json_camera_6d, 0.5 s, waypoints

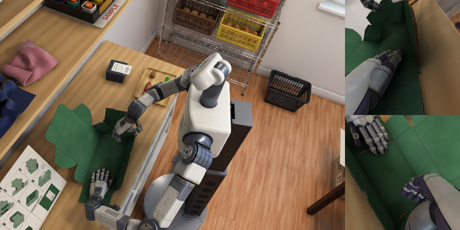R -236 116 1637, 13 53 84, -95 31 -4, 70, tips 15 4 124, 21 89 126, 4 89 126, -13 90 122, -28 92 108. L -358 386 1616, -14 30 94, -9 94 -32, 30, tips 56 -104 75, 27 -144 97, 4 -153 102, -18 -145 97, -40 -123 85. Base. Camera 2366, 15 -59 -79
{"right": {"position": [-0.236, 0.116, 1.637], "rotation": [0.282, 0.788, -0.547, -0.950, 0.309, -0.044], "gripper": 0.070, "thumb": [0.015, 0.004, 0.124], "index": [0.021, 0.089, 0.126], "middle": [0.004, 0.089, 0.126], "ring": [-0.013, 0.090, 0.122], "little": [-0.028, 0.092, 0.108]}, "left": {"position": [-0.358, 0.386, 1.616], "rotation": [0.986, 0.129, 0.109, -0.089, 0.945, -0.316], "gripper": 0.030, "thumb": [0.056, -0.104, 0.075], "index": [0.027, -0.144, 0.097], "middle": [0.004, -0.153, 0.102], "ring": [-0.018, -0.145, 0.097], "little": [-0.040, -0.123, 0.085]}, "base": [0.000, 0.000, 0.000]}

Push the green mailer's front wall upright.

{"right": {"position": [-0.244, 0.168, 1.688], "rotation": [0.109, 0.805, -0.584, -0.979, 0.190, 0.079], "gripper": 0.070, "thumb": [0.016, 0.004, 0.124], "index": [0.021, 0.089, 0.126], "middle": [0.004, 0.089, 0.125], "ring": [-0.013, 0.090, 0.121], "little": [-0.028, 0.092, 0.108]}, "left": {"position": [-0.357, 0.398, 1.627], "rotation": [0.988, 0.128, 0.091, -0.082, 0.915, -0.394], "gripper": 0.015, "thumb": [0.056, -0.104, 0.074], "index": [0.027, -0.139, 0.101], "middle": [0.007, -0.128, 0.123], "ring": [-0.018, -0.144, 0.099], "little": [-0.040, -0.123, 0.085]}, "base": [0.000, 0.000, 0.000]}
